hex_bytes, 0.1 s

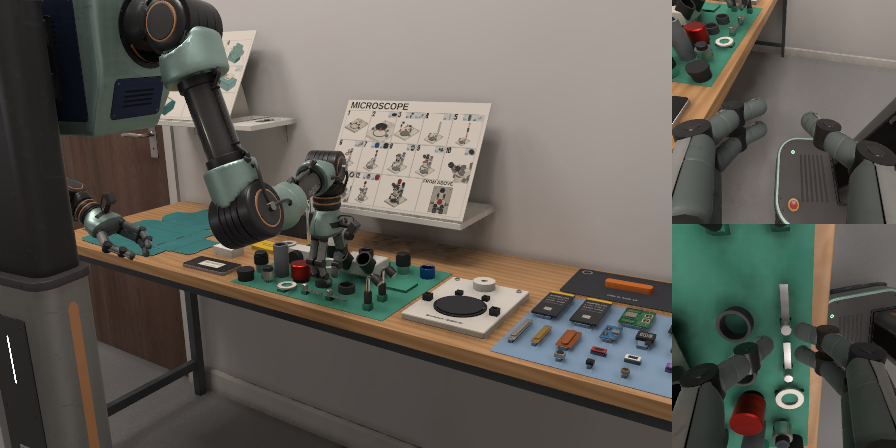R -30 472 1288, 0 100 0, -59 0 -81, 18, tips 0 -18 145, 12 17 146, -12 17 146. L -465 430 1364, 77 47 -43, -48 0 -88, 30, tips 0 24 145, 12 -23 146, -12 -23 146. Base. Camera 532, -1 27 96, 100 3 0

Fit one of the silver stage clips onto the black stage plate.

8057F8805800800800D8B800800800800800800800800800800800800800800800C41800800800800800800800800800800800800
